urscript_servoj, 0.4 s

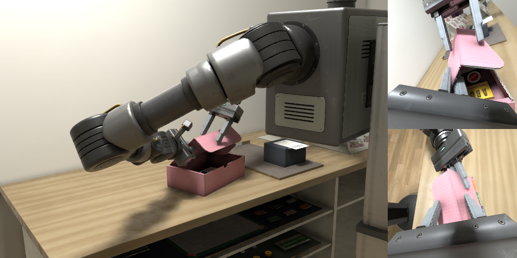R joints 95 28 -108 116 -37 -8 -102, 478 -22 175, 11 58 -80, 98 4 17, 57. L joints 56 41 -89 105 -3 3 12, 519 29 139, 29 -92 -25, -71 -4 -70, 9. Torso joints 787. Base. Camera -383 914 492, 69 -69 -23, -71 -70 -3
servoj([1.6565, 0.4842, -1.8933, 2.0307, -0.6492, -0.1337, -1.7782]) # right
rq_move(124) # right
servoj([0.9790, 0.7178, -1.5611, 1.8386, -0.0510, 0.0577, 0.2049]) # left
rq_move(235) # left
set_torso([0.787])
set_base([0.000, 0.000, 0.0000])

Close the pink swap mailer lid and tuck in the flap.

servoj([1.5821, 0.4926, -1.9223, 2.0749, -0.5848, -0.3496, -1.9107]) # right
rq_move(136) # right
servoj([0.9203, 0.7194, -1.5732, 1.8464, 0.0381, 0.0582, 0.0152]) # left
rq_move(255) # left
set_base([0.000, 0.000, -0.0002])
